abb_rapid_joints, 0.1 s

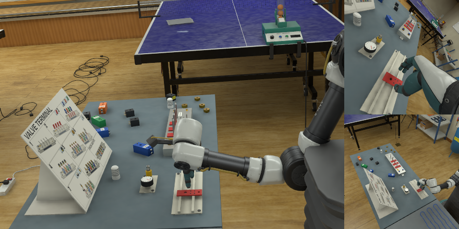R joints 21 -3 87 -41 -103 81, 459 -317 61, 1 0 -100, -1 -100 0, 44, tips 15 18 124, 24 76 125, 6 76 126, -10 40 66, -21 39 60. Torso joints 372. Base. Camera 365 1018 795, 9 -93 -36, -99 -6 -9
MoveAbsJ [20.8,-3.1,87.2,-41.5,-103.3,80.8], vmax, fine, tool0;
g_MoveTo 43.7;
Set_thumb [14.8,17.5,124.3];
Set_index [23.9,76.2,125.0];
Set_middle [6.3,76.3,125.7];
Set_ring [-9.5,40.0,65.9];
Set_little [-21.0,38.8,59.8];
Set_torso [371.8];
Set_base [0.0,0.0,0.0];

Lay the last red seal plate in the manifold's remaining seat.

MoveAbsJ [20.7,-3.0,87.1,-41.4,-103.0,81.0], vmax, fine, tool0;
g_MoveTo 44.3;
Set_thumb [14.9,18.3,124.3];
Set_ring [-9.6,39.9,65.9];
Set_little [-20.7,38.8,59.8];
Set_base [0.1,0.0,0.0];
